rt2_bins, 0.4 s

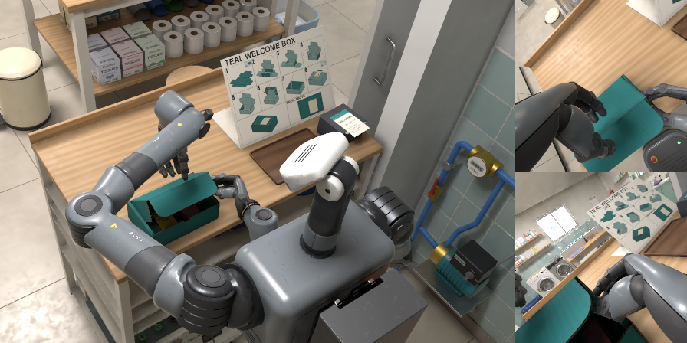R 539 -91 114, 77 56 -31, 59 -81 1, 6, tips 18 35 125, 25 59 125, 6 57 126, -13 51 121. L 550 3 212, -51 3 -86, -86 4 51, 40, tips 17 -19 123, 26 -75 125, 6 -75 125, -15 -76 121. Base. Camera -357 536 1357, 51 -45 -73, -57 -81 10

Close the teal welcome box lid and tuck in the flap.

0 128 128 128 128 128 128 255 128 128 128 128 128 128 128 128 128 128 128 128 122 127 115 127 86 135 148 128 128 128 128 128 128 128 128 128 128 128 128 128 128 128
